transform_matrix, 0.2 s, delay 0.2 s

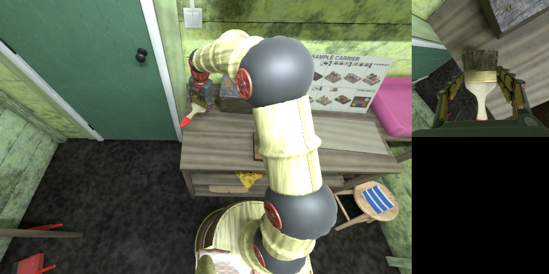R 635 238 949, 15 2 -99, -49 -86 -9, 86. Base. Head 2 60. Camera 45 197 1630, 50 1 -86, 3 -100 0
matrix: 0.857 -0.494 0.145 0.635 -0.502 -0.864 0.024 0.238 0.114 -0.093 -0.989 0.949; gripper: 0.086
base: 0.000 0.000 0.000
head: 0.031 1.040

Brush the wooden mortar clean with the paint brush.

matrix: 0.533 -0.845 0.047 0.718 -0.841 -0.524 0.135 0.205 -0.090 -0.112 -0.990 0.999; gripper: 0.060
